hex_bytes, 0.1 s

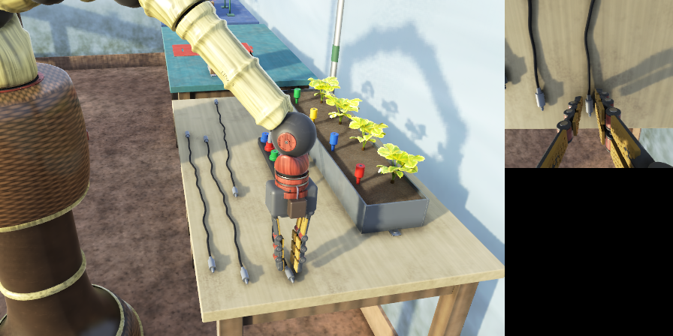R 85 637 725, 1 100 -8, 97 1 23, 22. Base. Camera 670, 1 50 87, 100 -2 0

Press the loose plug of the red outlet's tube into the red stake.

7FF80381E800800800D4F800800800
